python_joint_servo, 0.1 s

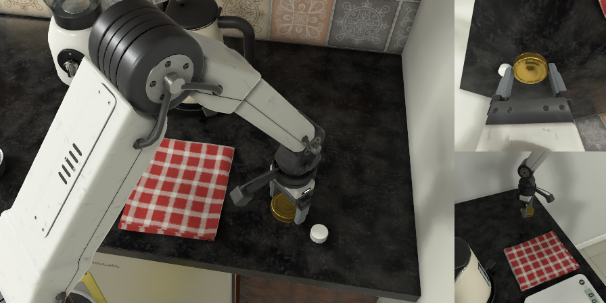R joints -3 34 111 0 35 3, 530 21 954, 0 0 -100, 0 100 0, 58. Camera 181 -293 1681, 36 51 -78, 82 -58 -1
arm.servo_j([-0.051, 0.587, 1.942, -0.004, 0.610, 0.053])
arm.gripper.move(0.058)

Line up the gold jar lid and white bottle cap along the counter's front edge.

arm.servo_j([-0.035, 0.571, 2.037, -0.006, 0.535, 0.038])
arm.gripper.move(0.048)
